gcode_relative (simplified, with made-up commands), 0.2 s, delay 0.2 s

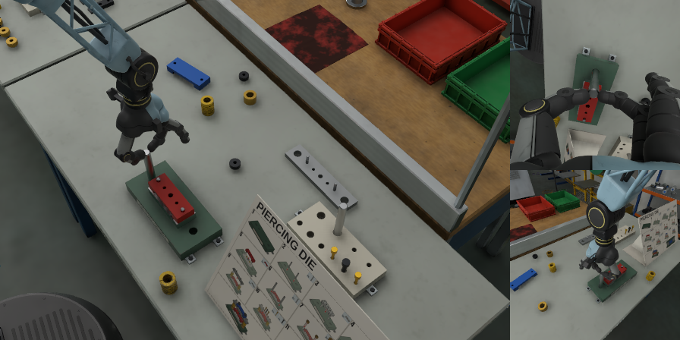R 540 86 997, -3 -2 -100, 93 37 -4, 12, tips 0 -21 158, 30 95 177, 0 14 160, -30 95 176. Base. Camera 389 -820 2118, 26 54 -80, 90 -43 0

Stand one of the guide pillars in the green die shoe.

G91 G1 X3.8 Y-3.0 Z6.0 A0.2 B-0.1 C0.0 S22.5
M100 (thumb) 0.0 -4.5 -0.1
M100 (index) 0.0 8.6 -5.1
M100 (middle) 0.0 5.7 0.0
M100 (ring) 0.0 7.3 -4.1
